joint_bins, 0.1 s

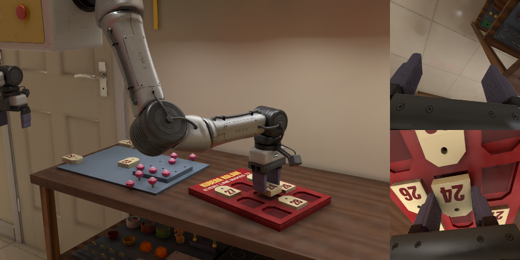R joints -21 28 28 97 34 -89 83, 247 -555 53, 0 0 -100, -97 25 0, 47. L joints -37 19 22 131 28 -98 10, 180 400 118, 0 0 -100, 22 -98 0, 94. Torso joints 491. Camera -797 -981 499, 82 51 -26, 53 -85 -1

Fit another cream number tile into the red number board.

129 127 127 126 127 130 127 107 128 128 128 128 128 128 128 255 128
